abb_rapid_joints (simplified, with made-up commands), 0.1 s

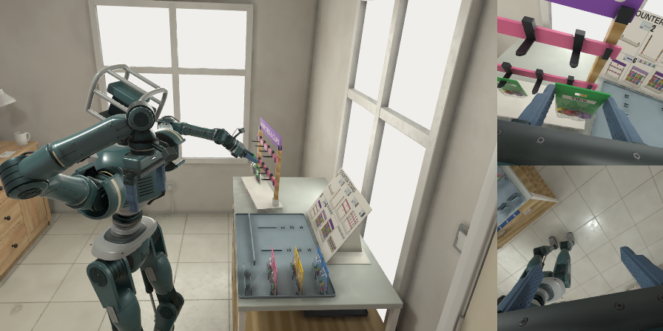R joints 166 57 -129 97 -50 114 -145, 332 -338 509, 1 0 -100, 0 -100 0, 110. L joints 87 126 -89 132 48 -47 -125, 330 571 284, 70 43 -58, 52 -85 0, 69. Torso joints 492. Base. Camera 815 -1015 933, -28 88 -38, 95 32 3
T_ROB_R: MoveAbsJ [166.2,57.1,-128.6,97.4,-50.2,114.4,-144.6], v10, fine, tool0;
T_ROB_R: g_MoveTo 110.0;
T_ROB_L: MoveAbsJ [86.5,125.9,-88.9,131.5,48.3,-47.3,-125.2], v10, fine, tool0;
T_ROB_L: g_MoveTo 68.6;
Set_torso [492.0];
Set_base [0.0,0.0,0.0];

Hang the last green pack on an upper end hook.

T_ROB_R: MoveAbsJ [166.2,56.5,-128.4,96.5,-49.9,114.8,-144.9], v40, fine, tool0;
T_ROB_L: MoveAbsJ [84.9,124.9,-86.4,127.4,51.9,-45.9,-128.4], v200, fine, tool0;
T_ROB_L: g_MoveTo 64.8;
Set_torso [487.5];
Set_base [0.1,0.0,0.0];
